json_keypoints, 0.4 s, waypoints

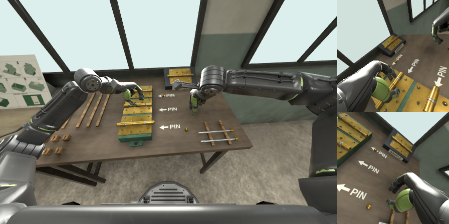R 447 -117 922, -16 0 -99, 99 -6 -16, 22, tips 15 28 125, 23 65 126, 7 65 125, -10 40 66, -22 39 59. L 499 151 925, -5 -29 -95, -89 44 -9, 31, tips 14 -24 124, 24 -70 125, 6 -70 125, -10 -40 66, -22 -39 60. Base. Head 0 50. Camera 100 1 1319, 64 0 -77, 0 -100 0
{"right": {"points": [466.3, -117.3, 1040.2, 426.8, -116.2, 925.0, 467.7, -118.5, 918.4], "thumb": [14.7, 28.4, 124.5], "index": [23.4, 64.9, 125.5], "middle": [6.7, 64.9, 125.2], "ring": [-9.7, 39.9, 66.0], "little": [-21.5, 39.4, 59.4]}, "left": {"points": [505.2, 185.9, 1040.0, 476.3, 162.0, 923.2, 521.7, 139.5, 927.6], "thumb": [14.4, -24.1, 123.9], "index": [23.6, -69.7, 125.0], "middle": [6.3, -70.2, 125.3], "ring": [-9.8, -40.3, 65.6], "little": [-21.7, -39.4, 59.7]}, "base": [0.0, 0.0, 0.000], "head": [-0.002, 0.871]}

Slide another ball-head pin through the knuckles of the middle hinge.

{"right": {"points": [420.4, -233.9, 1009.9, 365.0, -237.2, 901.5, 404.5, -234.5, 889.2], "thumb": [14.2, 28.3, 124.6], "index": [23.4, 64.9, 125.6], "middle": [6.2, 64.7, 125.3], "ring": [-9.8, 39.9, 65.9], "little": [-21.2, 39.4, 59.2]}, "left": {"points": [426.2, 11.2, 1029.0, 417.1, 26.8, 907.7, 454.1, -8.1, 911.1], "thumb": [14.6, -24.0, 123.9], "index": [23.6, -69.8, 125.0], "middle": [6.2, -69.8, 124.6], "ring": [-9.8, -40.2, 65.5], "little": [-21.3, -39.5, 59.0]}, "base": [-0.1, -0.2, 0.000]}
